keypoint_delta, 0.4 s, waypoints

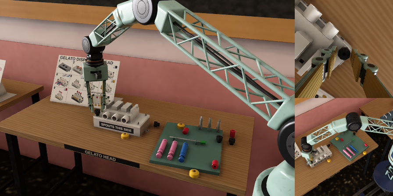R -251 655 1371, 0 100 0, -97 0 -25, 36. Base. Camera 765, 1 40 92, 100 -2 0

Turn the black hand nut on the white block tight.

R500499500485500504515500496 B500500500
